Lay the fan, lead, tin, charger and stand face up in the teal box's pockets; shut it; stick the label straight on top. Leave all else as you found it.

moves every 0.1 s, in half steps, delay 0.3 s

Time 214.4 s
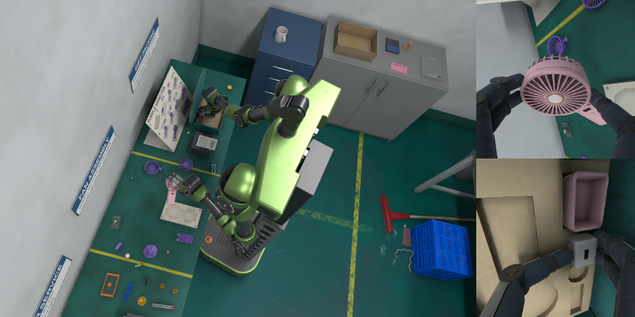C563 R513964553468594507407467516022t500511634i512552649m488550648e560864491 L475912413445567550549574454075t500547645i512456647m488455647e560872335

Rt500501499i500508499m500508499
Ri500504500
Rm500502500
Rt500500501i500501501m500501501
Rt500499501
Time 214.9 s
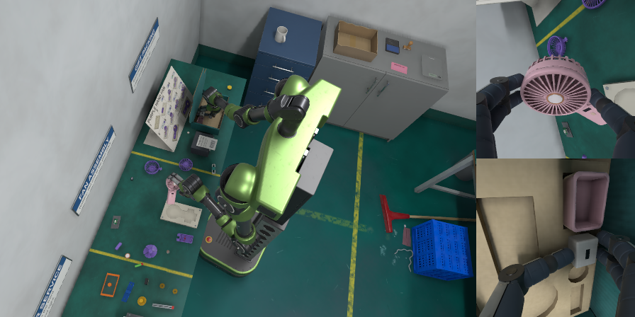C563 R513964553468594507407467516029t500512633i512559648m488558647e560864491 L475912413445567550549574454075t500547645i512456647m488455647e560872335

Rt500499501m500501500
Rm500501500
hold
hold
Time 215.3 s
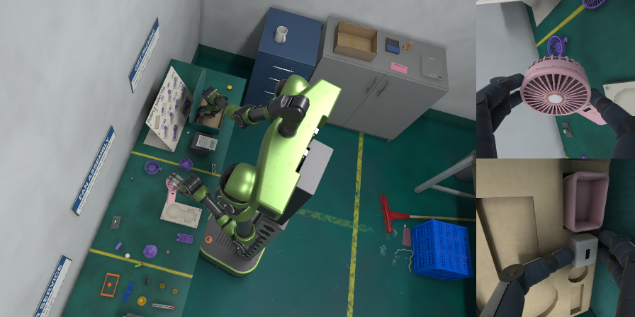C563 R513964553468594507407467516032t500511633i512561649m488561648e560864491 L475912413445567550549574454075t500547645i512456647m488455647e560872335

Rt500500499
hold
R502498496
Ri500500499
Ri500501499
Rm500500499
Ri500501499
hold
Ri500500499
R503494497
R506472495498500501500t500500501
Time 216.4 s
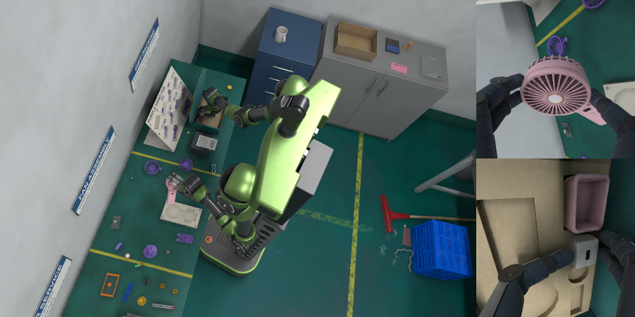C563 R513964553468594507407467516032t500512632i512561647m488561647e561864491 L475912413445567550549574454075t500547645i512456647m488455647e560872335

R512446487498500504500
R518424462495500512500
R520412431491500523500
R519416401490500529500
R517426381491498533500
